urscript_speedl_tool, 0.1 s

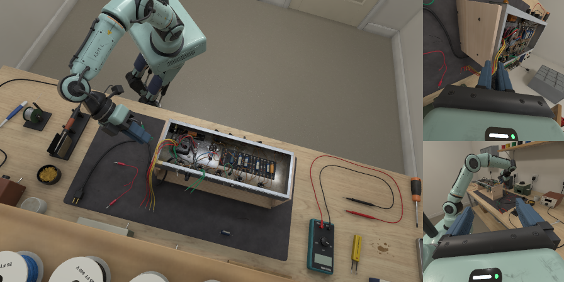R -531 573 860, 68 7 -73, -72 -9 -68, 94. L -116 699 307, 70 66 -26, 65 -75 -15, 15. Camera 906, 12 91 40, 99 -13 0

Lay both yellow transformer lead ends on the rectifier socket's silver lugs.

speedl(in_tool([0.000, 0.000, 0.000, 0.00, 0.00, 0.00]), a=5) # right
rq_move(0) # right
speedl(in_tool([0.001, 0.009, 0.057, 0.00, 0.00, 0.00]), a=5) # left
rq_move(215) # left
